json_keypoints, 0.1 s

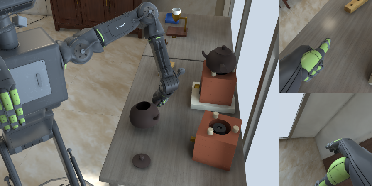R 352 -78 504, 0 0 -100, 100 0 0, 96, tips 15 -12 123, 21 106 124, 4 106 125, -13 107 122, -28 104 102. L 133 602 41, 14 38 -91, 96 16 22, 0, tips 65 -95 80, 21 -42 64, 6 -40 64, -10 -35 58, -25 -42 61. Base. Camera 988 -133 984, -66 44 -62, 56 83 0
{"right": {"points": [352.7, -77.6, 623.7, 294.5, -77.9, 503.8, 410.5, -78.0, 503.6], "thumb": [15.0, -12.0, 123.1], "index": [21.1, 105.6, 124.2], "middle": [4.0, 106.3, 125.3], "ring": [-12.5, 106.7, 121.6], "little": [-28.1, 104.4, 102.2]}, "left": {"points": [115.7, 556.7, 150.8, 142.7, 603.8, 43.3, 123.4, 600.6, 38.9], "thumb": [64.6, -95.3, 79.7], "index": [21.4, -42.1, 63.9], "middle": [6.2, -40.4, 64.1], "ring": [-9.9, -35.2, 58.0], "little": [-25.1, -41.9, 60.9]}, "base": [0.0, 0.0, 0.000]}

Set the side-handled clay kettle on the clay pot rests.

{"right": {"points": [352.7, -78.4, 623.7, 294.4, -78.5, 503.8, 410.4, -78.6, 503.5]}, "left": {"points": [106.0, 550.2, 180.1, 128.8, 598.0, 72.0, 110.0, 593.0, 67.7], "thumb": [64.6, -95.8, 79.8], "index": [21.8, -43.2, 59.8], "middle": [6.4, -41.2, 61.6], "ring": [-9.9, -38.4, 53.7], "little": [-24.8, -42.9, 58.9]}, "base": [0.0, -0.1, -0.001]}
